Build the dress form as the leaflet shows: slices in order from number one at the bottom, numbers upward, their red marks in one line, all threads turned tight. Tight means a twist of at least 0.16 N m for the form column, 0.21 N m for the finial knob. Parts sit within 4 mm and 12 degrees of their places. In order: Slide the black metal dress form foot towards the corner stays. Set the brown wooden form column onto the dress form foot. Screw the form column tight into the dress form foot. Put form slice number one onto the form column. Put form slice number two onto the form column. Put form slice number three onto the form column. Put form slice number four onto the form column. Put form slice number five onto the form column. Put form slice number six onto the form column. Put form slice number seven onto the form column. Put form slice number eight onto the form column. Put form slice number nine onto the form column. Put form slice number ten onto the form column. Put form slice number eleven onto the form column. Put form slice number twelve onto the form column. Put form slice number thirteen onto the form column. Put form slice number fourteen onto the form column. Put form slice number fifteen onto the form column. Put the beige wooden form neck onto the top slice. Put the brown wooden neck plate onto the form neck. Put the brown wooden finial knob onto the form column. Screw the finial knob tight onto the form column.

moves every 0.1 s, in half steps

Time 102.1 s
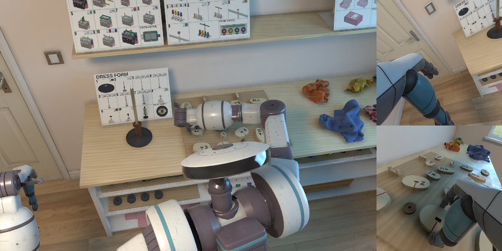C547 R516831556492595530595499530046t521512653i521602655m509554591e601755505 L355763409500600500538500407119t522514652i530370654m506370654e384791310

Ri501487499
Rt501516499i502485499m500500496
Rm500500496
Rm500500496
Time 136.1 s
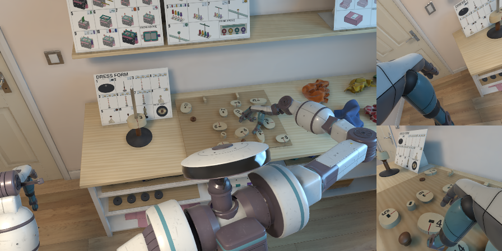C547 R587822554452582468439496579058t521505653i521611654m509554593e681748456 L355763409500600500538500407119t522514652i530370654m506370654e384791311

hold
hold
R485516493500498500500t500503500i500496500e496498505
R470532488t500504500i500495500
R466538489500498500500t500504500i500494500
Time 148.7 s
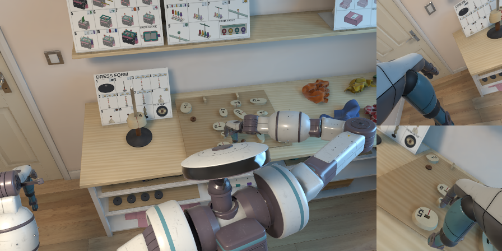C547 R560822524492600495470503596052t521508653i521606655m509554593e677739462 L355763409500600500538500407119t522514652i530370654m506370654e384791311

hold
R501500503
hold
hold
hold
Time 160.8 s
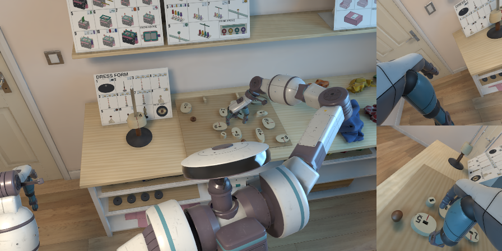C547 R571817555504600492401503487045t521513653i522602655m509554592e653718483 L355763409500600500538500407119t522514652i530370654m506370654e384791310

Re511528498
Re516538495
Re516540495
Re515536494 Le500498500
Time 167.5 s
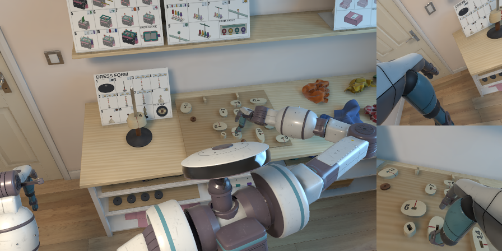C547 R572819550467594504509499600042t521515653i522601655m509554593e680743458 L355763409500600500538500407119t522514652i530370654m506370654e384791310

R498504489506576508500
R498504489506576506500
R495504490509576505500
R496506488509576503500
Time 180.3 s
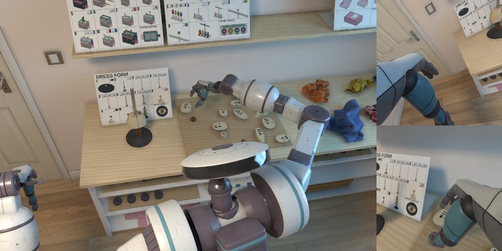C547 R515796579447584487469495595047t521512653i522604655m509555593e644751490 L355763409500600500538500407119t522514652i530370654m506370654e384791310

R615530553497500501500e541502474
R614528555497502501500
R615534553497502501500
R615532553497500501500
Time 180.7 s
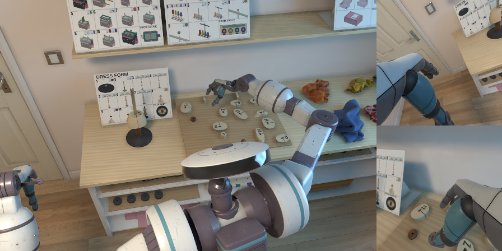C547 R539803590446583486469496595047t521512653i522604655m509555593e651753485 L355763409500600500538500407119t522514652i530370654m506370654e385791310

R615530553497500501500
R612530555e506514494
R612530555498500499500e499512497
R612528555498500499500e491516503
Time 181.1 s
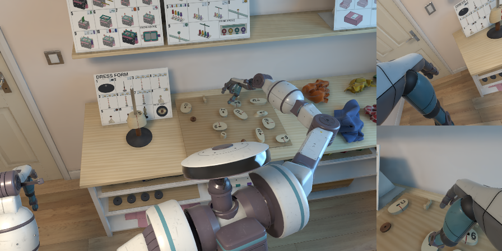C547 R563809601446582484469498595047t521512653i522604655m509555593e653757484 L355763409500600500538500407119t522514652i530370654m506370654e384791310

R611532552e483522507
R604540550e473526512
R576550536500502500500e472526514
R542560518e475528511
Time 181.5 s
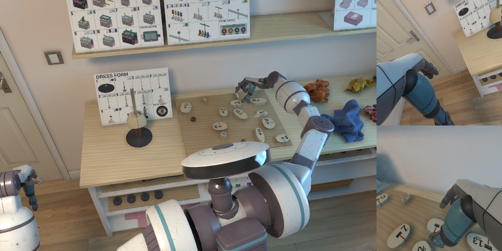C547 R583815611445582484469498595047t521512653i522604655m509555593e647762486 L355763409500600500538500407119t522514652i530370654m506370654e385791310

R516544508e485518506
R501516503500500500500e493506502
R500500500
hold
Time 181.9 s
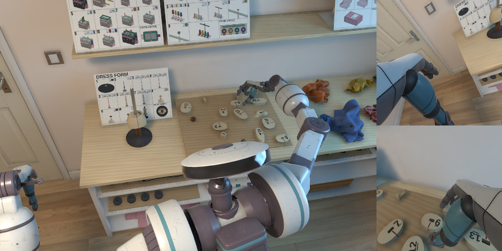C547 R586822612445582483469498595047t521512653i522604655m509555593e645764487 L355763409500600500538500407119t522514652i530370654m506370654e385791310

R498502499t500502500i500499500
R481516500t500505500i500496500
R466530501501498498500t500505500
R464534501t500505500i500495500
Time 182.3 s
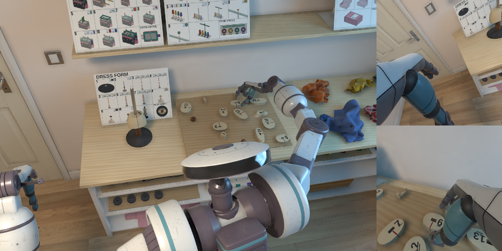C547 R583825612445582483469498595042t521515653i522601655m509555593e644766487 L355763409500600500538500407119t522514652i530370654m506370654e385791310

R473532499t500504500i500495500
R485522499t500504500i500495500
R494512500t500504500i500495500
R500504500500500500500t500504500i500495500
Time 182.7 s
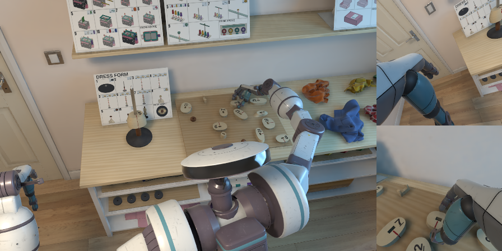C547 R579830612446582483468498595035t521520653i522595655m509555593e641768488 L355763409500600500538500407119t522514652i530370654m506370654e384791310

Rt500504500i500495500
Rt500504500i500494500
Rt500504500i501494500
Rt501500500i500498500
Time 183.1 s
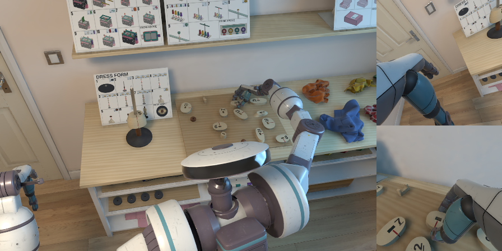C547 R579831612446582483468499595028t521524653i522590655m509555593e641768488 L355763409500600500538500407119t522514652i530370654m506370654e385791310

Rt501505499i501494499m500500499
Rt501511498i501489498m500499496
Rt501515498i502486497
Rm500500496
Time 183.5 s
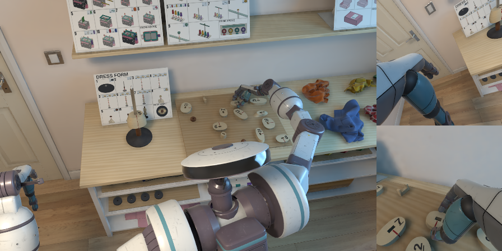C547 R579831612446582483468499595026t521525653i522588655m509554589e641768488 L355763409500600500538500407119t522514652i530370654m506370654e385791310

Rt501515498i502485497m500500496
R500494500m500500496
R498464499m500500496
R493432496e524464498
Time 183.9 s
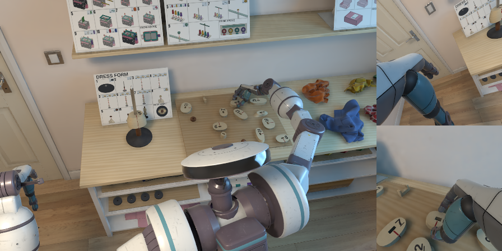C547 R579828612446582483468499595026t521525653i522588655m509554584e642767488 L355763409500600500538500407119t522514652i530370654m506370654e385791310

R469418479500498500500m500500496e535456491
R443428457e541462484
R417450440500498500500m500500497e541470480
R405468432500498500500m500501498e534476482
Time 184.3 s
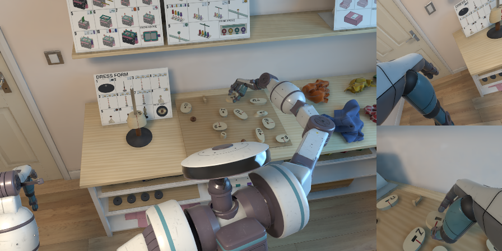C547 R570814606446582483468499595026t521525653i522588655m509554581e650759485 L355763409500600500538500407119t522514652i530370654m506370654e384791310

R398480426499496502500e523482489
R397480425499496502500e515484492
R396478427499496502500e507482498
R397472429500496500500
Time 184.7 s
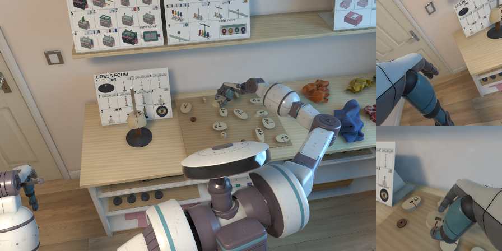C547 R546809589446582482466498594026t521525653i522588655m509555579e654755483 L355763409500600500538500407119t522514652i530370654m506370654e384791310

R396468431500496500500
R395460435499496502500
R398452440497494501500e474482521
R398444445e468476525
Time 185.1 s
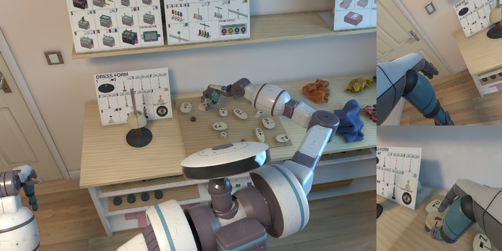C547 R525801575447582480463498593026t521525653i522588655m509555579e651752486 L355763409500600500538500407119t522514652i530370654m506370654e384791310

R399438449500496500500e461476529
R401434454500496500500e459478528
R403422461500496500500e454476529
R406420466500496500500e447476531
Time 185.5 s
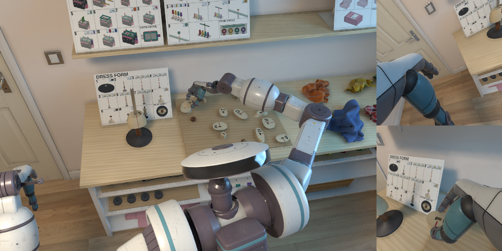C547 R504787565447582479461499592026t521525653i522588655m509555579e642747492 L355763409500600500538500407119t522514652i530370654m506370654e384791310

R409414469500496500500e443470531
R412410473500496500500e439464532
R412408474500496500500e435460531
R412408474500496500500e434460528
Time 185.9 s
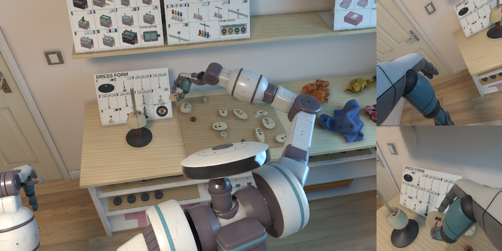C547 R485768559448582477458499591026t521525653i522588655m509555579e629740499 L355763409500600500538500407119t522514652i530370654m506370654e384791310

R413408475502496501500e425458528
R413410475e429458523
R413406475e426452519
R415412476500498500500e420454517
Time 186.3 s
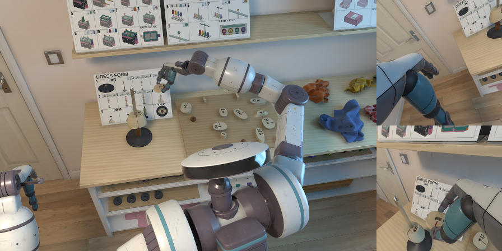C547 R467749553449583476456498590026t521525653i522588655m509555579e614730504 L355763409500600500538500407119t522514652i530370654m506370654e384791310

R425418479e426456513
R440438484e445466507
R467466491
R491486497
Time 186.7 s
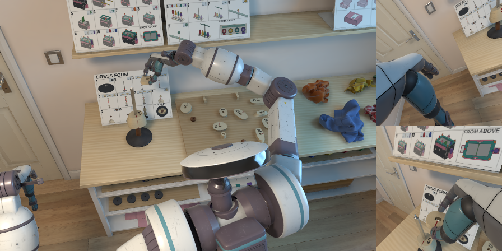C547 R455736550449583476455498589026t521525653i522588655m509555579e601723506 L355763409500600500538500407119t522514652i530370654m506370654e385791310

hold
hold
R472500490
R439500480
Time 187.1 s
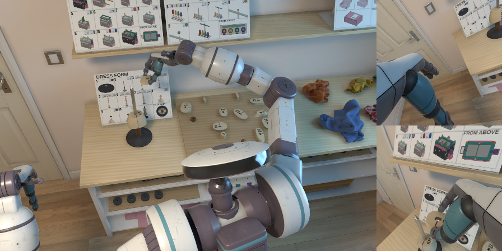C547 R455736550449582476456498590026t521525653i522588655m509555579e600723506 L356763409500600500538500407119t522514652i530370654m506370654e385791310

R421502471
R424502474502500501500e442488504
R442504478
R461506485
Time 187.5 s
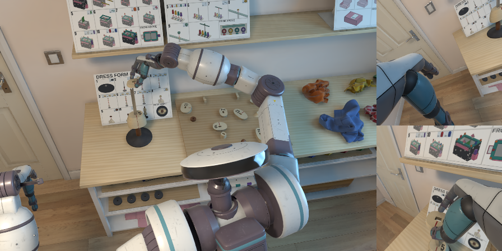C547 R439736545449583476455498589026t521525653i522588655m509555579e588721507 L355763409500600500538500407119t522514652i530370654m506370654e384791310

R479512493
R491522497
R496528499
R498530499
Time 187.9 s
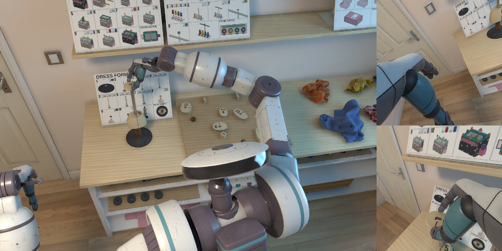C547 R435740543448582477455497589026t521525653i522588655m509555579e585723507 L355763409500600500538500407119t522514652i530370654m506370654e384791310

R500530500
R502532501e504510501
R502554501e506520502
R500582500e512538502
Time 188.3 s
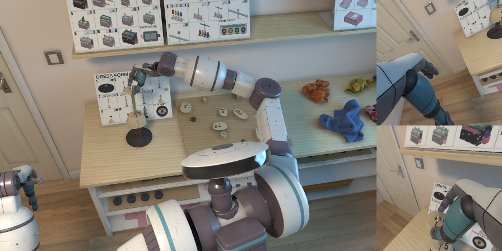C547 R435748543448582477455497589026t521525653i522588655m509555579e587727507 L355763409500600500538500407119t522514652i530370654m506370654e384791310

R500612500e509554503
R500624500e510560501
R500630500e506564500
R501622498e507562498
